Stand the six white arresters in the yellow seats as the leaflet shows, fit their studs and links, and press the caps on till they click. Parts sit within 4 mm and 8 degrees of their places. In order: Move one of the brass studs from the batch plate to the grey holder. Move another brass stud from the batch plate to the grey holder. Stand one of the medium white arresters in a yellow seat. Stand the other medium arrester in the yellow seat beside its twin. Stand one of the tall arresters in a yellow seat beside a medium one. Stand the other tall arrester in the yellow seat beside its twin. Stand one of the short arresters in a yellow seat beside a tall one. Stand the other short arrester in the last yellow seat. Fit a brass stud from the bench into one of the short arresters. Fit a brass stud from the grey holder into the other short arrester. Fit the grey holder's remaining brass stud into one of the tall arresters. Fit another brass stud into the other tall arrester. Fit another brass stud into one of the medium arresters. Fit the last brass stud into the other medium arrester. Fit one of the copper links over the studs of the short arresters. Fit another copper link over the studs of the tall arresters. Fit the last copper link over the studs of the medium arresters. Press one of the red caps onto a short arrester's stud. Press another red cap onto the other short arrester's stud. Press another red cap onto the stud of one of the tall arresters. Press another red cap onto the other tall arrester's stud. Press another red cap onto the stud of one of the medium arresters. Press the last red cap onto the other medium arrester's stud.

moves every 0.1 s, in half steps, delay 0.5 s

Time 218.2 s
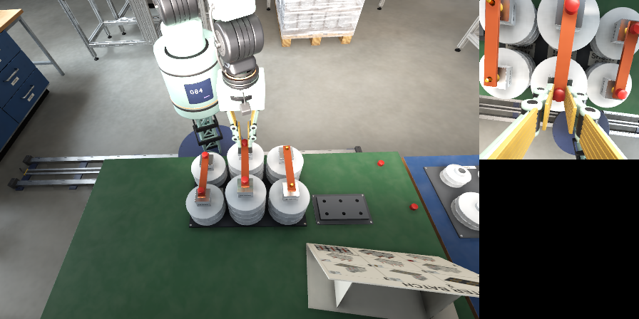C556 R495650378500600500400500500026e472460424

R544450506
R582472508
R608502507
R613516512
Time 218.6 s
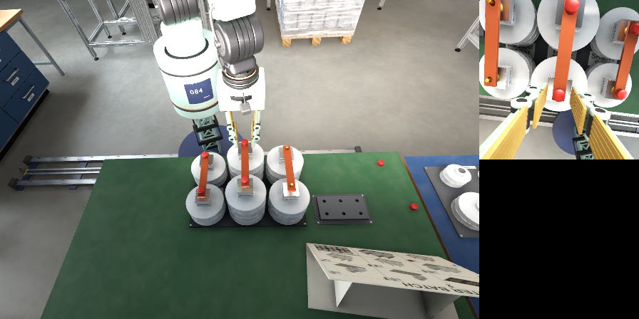C556 R495650378500600500400500500043e472460425

R611526512
R611530512
R611532512
R611536510
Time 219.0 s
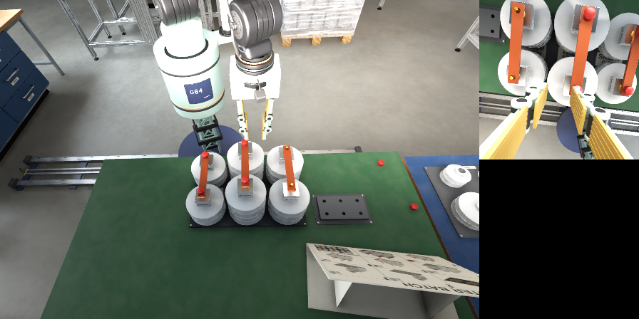C556 R507642379500600499400500500043e474456432

R609540511
R607540511
R607544511
R605548511
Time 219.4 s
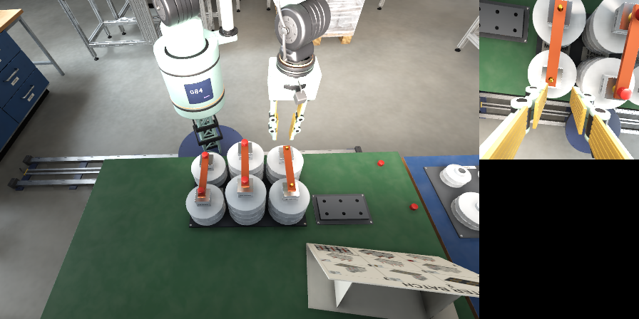C556 R530647381498600500400498500043e489462431

R605550511
R607552511
R605550510
R605552510
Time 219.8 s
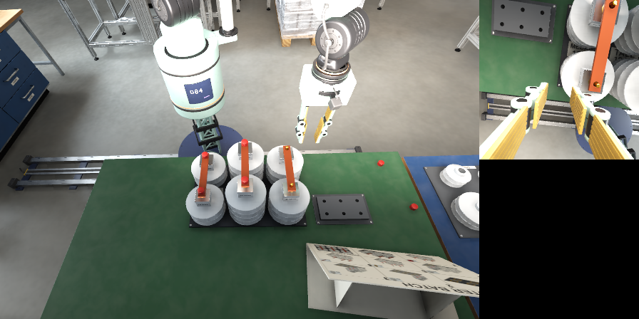C556 R552655383498600500400498500043e505471430

R605552510
R605552511
R603552510
R605552511
